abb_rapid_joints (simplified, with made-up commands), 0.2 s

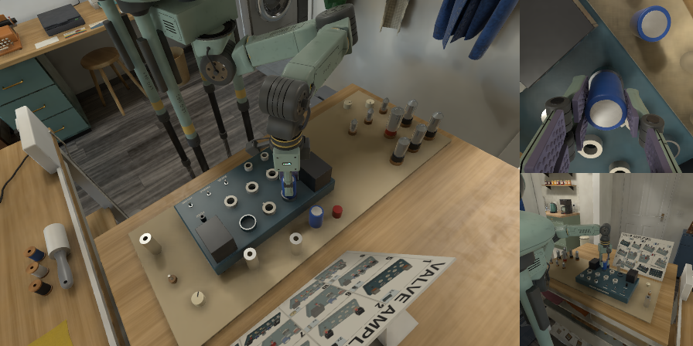R joints -34 106 79 107 72 95 64, 652 -171 120, 0 0 -100, 65 -76 0, 33. Torso joints 618. Base. Camera 925 -458 655, -50 38 -77, 71 70 -12
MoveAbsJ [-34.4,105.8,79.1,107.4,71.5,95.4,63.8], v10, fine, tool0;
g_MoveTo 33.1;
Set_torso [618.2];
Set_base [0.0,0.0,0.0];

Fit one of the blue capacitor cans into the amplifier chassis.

MoveAbsJ [-34.4,105.2,79.9,108.0,72.3,94.7,63.5], v50, fine, tool0;
g_MoveTo 23.7;
